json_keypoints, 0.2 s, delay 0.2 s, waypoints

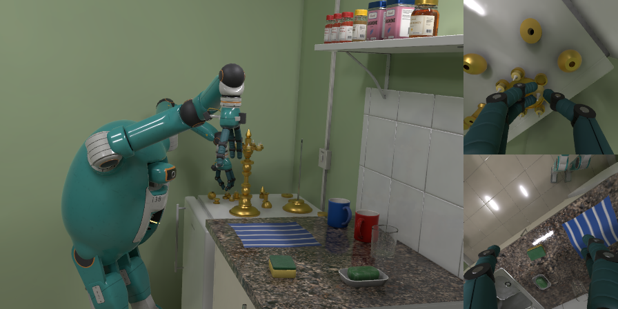R 510 -321 367, 0 0 -100, 0 100 0, 126, tips 0 -75 146, 12 74 147, -12 74 147. L 211 572 61, 9 15 -98, -94 35 -4, 8, tips 0 12 145, 12 -13 147, -12 -14 147. Base. Camera 982 -1772 633, -30 94 -17, 95 31 4
{"right": {"points": [509.8, -321.0, 487.4, 510.1, -394.0, 367.4, 510.0, -247.9, 367.4], "thumb": [0.0, -74.9, 145.6], "index": [11.5, 73.6, 146.7], "middle": [-11.5, 73.7, 146.7]}, "left": {"points": [199.4, 553.5, 179.6, 197.5, 576.7, 61.0, 223.9, 566.7, 62.0], "thumb": [0.0, 11.9, 145.3], "index": [11.5, -13.0, 146.5], "middle": [-11.5, -13.8, 146.6]}, "base": [0.0, 0.0, 0.000]}

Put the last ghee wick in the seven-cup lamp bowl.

{"right": {"points": [510.0, -321.1, 487.0, 510.1, -394.2, 366.9, 510.1, -248.1, 367.0]}, "left": {"points": [197.5, 553.3, 155.6, 199.9, 574.6, 37.1, 218.4, 567.3, 37.9], "thumb": [0.0, 3.7, 141.9], "index": [11.5, -6.6, 144.0], "middle": [-11.5, -7.2, 144.2]}, "base": [0.0, -0.3, 0.000]}
